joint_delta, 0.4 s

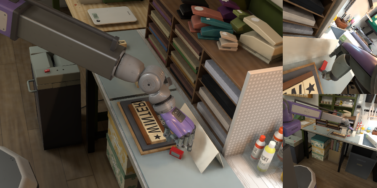R joints 46 76 270 -12 -40 20, 623 -614 816, 0 0 -100, 51 -86 0, 32, tips 15 13 122, 15 82 123, 7 36 87, -9 31 78, -18 32 70. Torso joints 698. Base. Camera 75 -1214 1613, 43 66 -61, 87 -49 8

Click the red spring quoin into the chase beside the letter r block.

R498488506489509517501t500500500i500500500m500500500r500500500l500500500 B500500500
